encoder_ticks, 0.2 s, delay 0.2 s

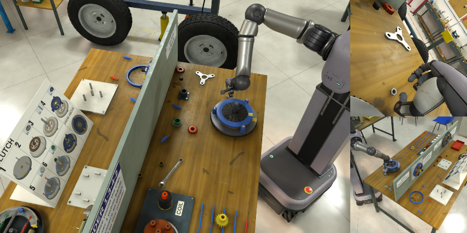R joints 120 55 17 113 78 80 -10, 339 -365 35, -3 -5 -100, -45 -89 6, 15, tips 14 20 90, 14 58 91, 5 37 62, -8 34 56. Torso joints 798. Base. Camera 1230 388 1244, -37 -51 -78, -80 60 0
3409,2679,2247,3337,2939,2959,1934,15,14,20,90,14,58,91,5,37,62,-8,34,56,798,0,0,2048

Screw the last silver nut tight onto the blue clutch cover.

3402,2674,2196,3389,2779,2897,1893,15,13,20,90,14,59,92,5,37,62,-8,34,55,798,0,0,2048
